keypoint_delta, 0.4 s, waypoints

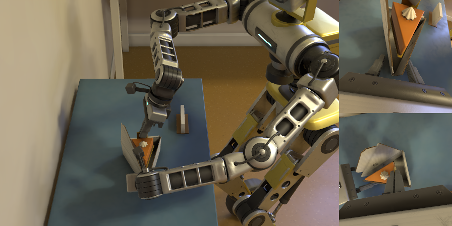R -73 960 1079, -36 93 -5, -13 0 99, 1. L -65 1053 983, -9 67 74, 99 0 12, 56. Base. Camera 1835, 0 63 77, 100 0 0

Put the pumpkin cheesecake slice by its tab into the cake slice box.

R499514501500499503501499494 L500500500 B500500500
